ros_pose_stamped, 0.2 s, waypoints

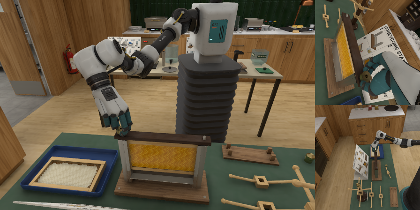R 551 -475 253, 0 0 -100, 81 59 0, 22, tips 15 28 124, 23 66 125, 6 66 125, -10 40 62, -21 39 56. Base. Camera 1013 -395 599, -86 7 -50, 9 100 -2
pose: {position: {x: 0.5512, y: -0.4751, z: 0.2532}, orientation: {x: -0.452, y: -0.892, z: 0.001, w: 0.002}}
gripper: {position: 0.0225}
thumb: {thumb_x: 0.0149, thumb_y: 0.0283, thumb_z: 0.1236}
index: {index_x: 0.0232, index_y: 0.0658, index_z: 0.1249}
middle: {middle_x: 0.0061, middle_y: 0.0659, middle_z: 0.1248}
ring: {ring_x: -0.0097, ring_y: 0.0401, ring_z: 0.0623}
little: {little_x: -0.0206, little_y: 0.0392, little_z: 0.0557}
base: {forward: 0.0000, left: 0.0000, turn_left: 0.000}

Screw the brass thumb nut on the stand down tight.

pose: {position: {x: 0.5505, y: -0.4741, z: 0.2532}, orientation: {x: -0.622, y: -0.783, z: 0.001, w: 0.002}}
gripper: {position: 0.0075}
thumb: {thumb_x: 0.0169, thumb_y: 0.0481, thumb_z: 0.1171}
index: {index_x: 0.0222, index_y: 0.0572, index_z: 0.1222}
middle: {middle_x: 0.0060, middle_y: 0.0562, middle_z: 0.1211}
ring: {ring_x: -0.0098, ring_y: 0.0400, ring_z: 0.0601}
little: {little_x: -0.0206, little_y: 0.0392, little_z: 0.0538}
base: {forward: -0.0002, left: 0.0001, turn_left: 0.000}
